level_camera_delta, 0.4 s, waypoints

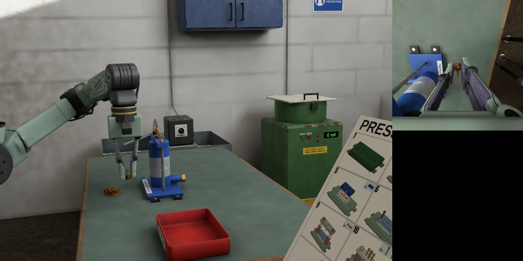R -189 287 1005, 0 100 0, -97 0 -24, 15. Base. Camera 370, -1 18 98, 100 3 0

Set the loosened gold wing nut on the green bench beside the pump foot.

R500560500500500500519 B500500500
